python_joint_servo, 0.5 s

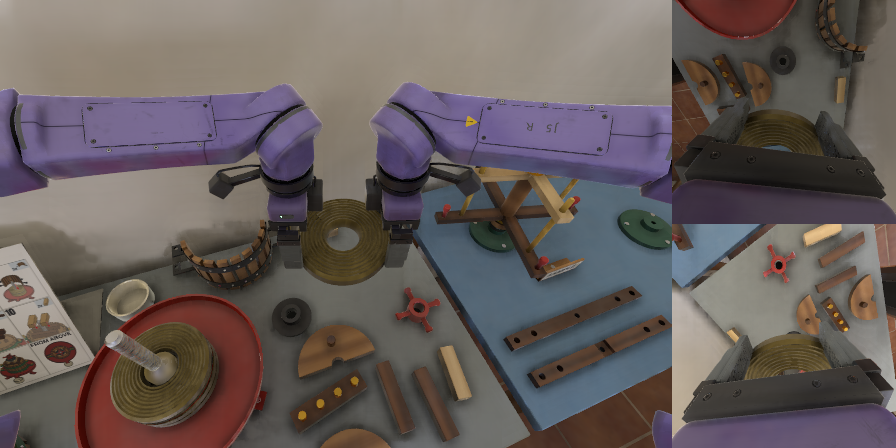R joints 116 35 74 110 78 101 128, 441 -90 331, 0 -2 -100, -100 -1 0, 94. L joints 118 31 73 108 81 98 132, 439 66 331, 1 2 -100, 100 1 1, 94. Torso joints 802. Base. Head 0 52. Camera 125 0 761, 62 0 -79, 0 -100 0
right.servo_j([2.023, 0.612, 1.297, 1.912, 1.357, 1.771, 2.236])
right.gripper.move(0.094)
left.servo_j([2.056, 0.535, 1.268, 1.885, 1.417, 1.712, 2.311])
left.gripper.move(0.094)
torso.move(0.802)
base.move(0.000, 0.000, 0.000)
head.move(0.001, 0.907)

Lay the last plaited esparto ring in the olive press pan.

right.servo_j([2.078, 0.601, 1.364, 1.933, 1.415, 1.824, 2.270])
left.servo_j([2.129, 0.588, 1.310, 1.929, 1.469, 1.782, 2.276])
head.move(0.002, 0.904)
